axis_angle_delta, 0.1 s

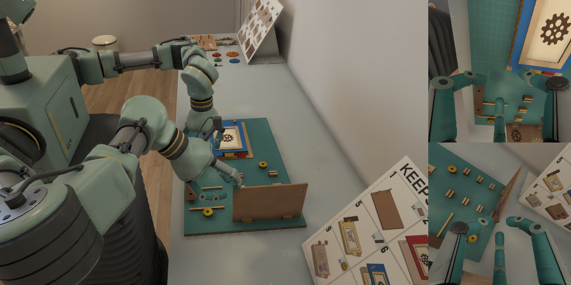R 491 -205 143, 65 0 -76, 0 -100 0, 27, tips 0 -22 147, 18 11 146, -18 11 147. L 449 19 58, 1 -5 -100, 79 61 -2, 56, tips 0 44 145, 27 -16 134, -28 -16 135. Base. Camera 442 -667 626, 4 79 -62, 100 -7 -2

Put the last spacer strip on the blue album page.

right gripper: 2.7; thumb: 0.0 0.0 -0.1; index: 0.1 0.0 0.0; middle: 0.0 0.0 0.0
left position: -2.1 -3.5 -0.3; rotation: -0.06 -0.04 -1.00 14.5; gripper: 4.6; thumb: 0.0 -1.1 -1.1; index: -0.3 0.1 -0.1; middle: 0.3 0.2 -0.2
base: 0.0 0.0 0.0
